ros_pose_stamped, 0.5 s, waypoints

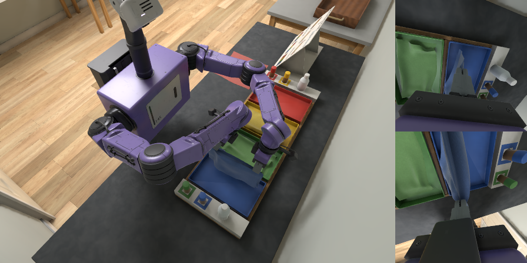R 370 4 961, -24 -22 -95, 5 -98 21, 2. L 556 2 962, -1 -23 -97, -1 -97 23, 2. Base. Camera 600 -436 1800, -33 45 -83, 83 56 -3
right_pose: {position: {x: 0.3696, y: 0.0045, z: 0.9606}, orientation: {x: 0.986, y: 0.011, z: -0.123, w: 0.110}}
right_gripper: {position: 0.0020}
left_pose: {position: {x: 0.5558, y: 0.0023, z: 0.9619}, orientation: {x: 0.993, y: -0.005, z: -0.002, w: 0.117}}
left_gripper: {position: 0.0015}
base: {forward: 0.0000, left: 0.0000, turn_left: 0.000}

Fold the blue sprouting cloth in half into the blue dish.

right_pose: {position: {x: 0.3696, y: 0.0261, z: 0.9851}, orientation: {x: 0.987, y: 0.007, z: -0.124, w: 0.105}}
right_gripper: {position: 0.0000}
left_pose: {position: {x: 0.5558, y: 0.0246, z: 0.9861}, orientation: {x: 0.994, y: -0.009, z: -0.001, w: 0.106}}
left_gripper: {position: 0.0000}
base: {forward: 0.0002, left: 0.0000, turn_left: 0.001}
